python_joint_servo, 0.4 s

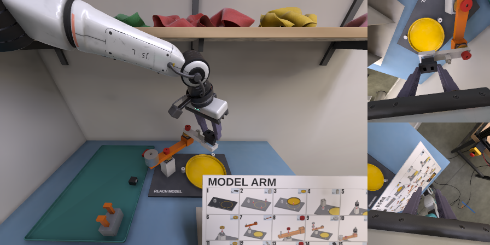R joints 142 64 -108 115 -57 108 -87, 334 -299 323, 0 0 -100, -65 -76 1, 40. L joints 138 19 -129 99 -62 48 36, 536 49 253, 39 -21 -90, 47 88 0, 51. Torso joints 339. Base. Camera 155 29 530, 80 27 -54, 32 -95 0
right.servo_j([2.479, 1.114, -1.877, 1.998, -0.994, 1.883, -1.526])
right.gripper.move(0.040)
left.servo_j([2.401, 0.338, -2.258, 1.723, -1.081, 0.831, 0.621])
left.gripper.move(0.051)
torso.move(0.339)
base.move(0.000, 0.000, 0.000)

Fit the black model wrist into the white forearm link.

right.servo_j([2.478, 1.115, -1.878, 2.000, -0.996, 1.881, -1.526])
left.servo_j([2.371, 0.347, -2.246, 1.734, -1.129, 0.826, 0.652])
left.gripper.move(0.041)
torso.move(0.340)
